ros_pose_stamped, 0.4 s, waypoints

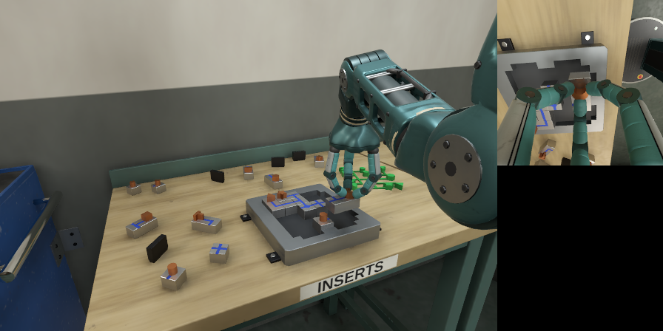R 467 -109 104, 0 0 -100, -87 49 0, 16, tips 0 -17 152, 15 9 152, -12 7 151. Base. Camera 16 224 366, 90 -24 -36, -27 -96 -5
pose: {position: {x: 0.4673, y: -0.1086, z: 0.1040}, orientation: {x: -0.503, y: 0.864, z: 0.001, w: 0.001}}
gripper: {position: 0.0157}
thumb: {thumb_x: 0.0000, thumb_y: -0.0174, thumb_z: 0.1519}
index: {index_x: 0.0151, index_y: 0.0087, index_z: 0.1518}
middle: {middle_x: -0.0117, middle_y: 0.0068, middle_z: 0.1513}
base: {forward: 0.0000, left: 0.0000, turn_left: 0.000}

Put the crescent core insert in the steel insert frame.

pose: {position: {x: 0.4660, y: -0.1113, z: 0.0922}, orientation: {x: -0.503, y: 0.864, z: 0.013, w: 0.008}}
gripper: {position: 0.0243}
thumb: {thumb_x: 0.0000, thumb_y: 0.0127, thumb_z: 0.1328}
index: {index_x: -0.0218, index_y: -0.0112, index_z: 0.1204}
middle: {middle_x: 0.0203, middle_y: -0.0113, middle_z: 0.1252}
base: {forward: 0.0002, left: 0.0000, turn_left: 0.000}
